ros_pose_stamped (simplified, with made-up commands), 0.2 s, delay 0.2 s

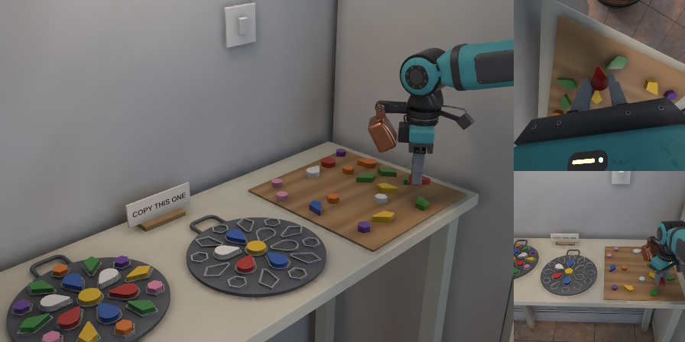R 562 59 61, 0 -1 -100, -57 82 0, 30. Camera -45 1062 597, 67 -61 -42, -68 -74 -2
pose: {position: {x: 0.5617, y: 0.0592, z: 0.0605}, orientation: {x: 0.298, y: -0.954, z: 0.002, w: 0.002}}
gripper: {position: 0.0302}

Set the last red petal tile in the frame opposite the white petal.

pose: {position: {x: 0.5776, y: 0.1717, z: 0.0621}, orientation: {x: -0.103, y: -0.995, z: -0.002, w: -0.002}}
gripper: {position: 0.0003}
